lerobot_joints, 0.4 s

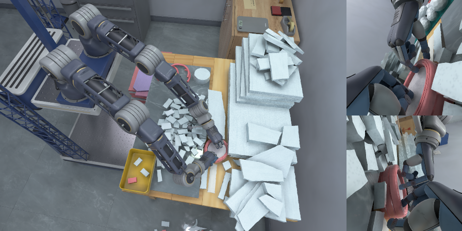R joints 25 94 -13 39 -87 -67 25, 867 -312 33, 54 15 -83, 33 87 37, 16, tips 13 19 105, 13 59 105, 5 37 63, -9 33 55. L joints -26 91 -8 43 129 27 -147, 884 -241 37, 40 -22 -89, -50 76 -41, 0, tips 18 -37 68, 14 -41 105, 5 -37 62, -8 -34 55. Torso joints 626. Camera 742 -608 972, -10 48 -87, 99 16 -2
{"right_j1.pos": 24.7, "right_j2.pos": 93.9, "right_j3.pos": -13.5, "right_j4.pos": 39.4, "right_j5.pos": -86.6, "right_j6.pos": -67.1, "right_j7.pos": 24.8, "right_grip.pos": 20, "right_thumb_x.pos": 12.8, "right_thumb_y.pos": 19.0, "right_thumb_z.pos": 105.0, "right_index_x.pos": 12.8, "right_index_y.pos": 58.6, "right_index_z.pos": 104.9, "right_middle_x.pos": 5.2, "right_middle_y.pos": 36.7, "right_middle_z.pos": 62.7, "right_ring_x.pos": -8.5, "right_ring_y.pos": 33.5, "right_ring_z.pos": 55.4, "left_j1.pos": -26.3, "left_j2.pos": 91.4, "left_j3.pos": -7.5, "left_j4.pos": 42.6, "left_j5.pos": 128.7, "left_j6.pos": 26.7, "left_j7.pos": -146.7, "left_grip.pos": 0, "left_thumb_x.pos": 18.1, "left_thumb_y.pos": -37.1, "left_thumb_z.pos": 67.6, "left_index_x.pos": 14.3, "left_index_y.pos": -40.9, "left_index_z.pos": 104.8, "left_middle_x.pos": 4.9, "left_middle_y.pos": -37.0, "left_middle_z.pos": 62.2, "left_ring_x.pos": -8.5, "left_ring_y.pos": -33.5, "left_ring_z.pos": 55.4, "t1.pos": 626.3}

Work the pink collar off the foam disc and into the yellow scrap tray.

{"right_j1.pos": 24.7, "right_j2.pos": 94.1, "right_j3.pos": -13.5, "right_j4.pos": 39.1, "right_j5.pos": -86.6, "right_j6.pos": -67.0, "right_j7.pos": 24.9, "right_grip.pos": 12, "right_thumb_x.pos": 12.8, "right_thumb_y.pos": 26.0, "right_thumb_z.pos": 104.0, "right_index_x.pos": 12.8, "right_index_y.pos": 55.6, "right_index_z.pos": 104.9, "right_middle_x.pos": 5.2, "right_middle_y.pos": 36.7, "right_middle_z.pos": 62.8, "right_ring_x.pos": -8.5, "right_ring_y.pos": 33.4, "right_ring_z.pos": 55.4, "left_j1.pos": -26.2, "left_j2.pos": 91.7, "left_j3.pos": -7.6, "left_j4.pos": 42.5, "left_j5.pos": 128.8, "left_j6.pos": 26.7, "left_j7.pos": -146.9, "left_grip.pos": 0, "left_thumb_x.pos": 18.0, "left_thumb_y.pos": -37.4, "left_thumb_z.pos": 68.0, "left_index_x.pos": 13.8, "left_index_y.pos": -40.6, "left_index_z.pos": 105.0, "left_middle_x.pos": 5.0, "left_middle_y.pos": -36.9, "left_middle_z.pos": 62.1, "left_ring_x.pos": -8.5, "left_ring_y.pos": -33.5, "left_ring_z.pos": 55.3, "t1.pos": 626.2}
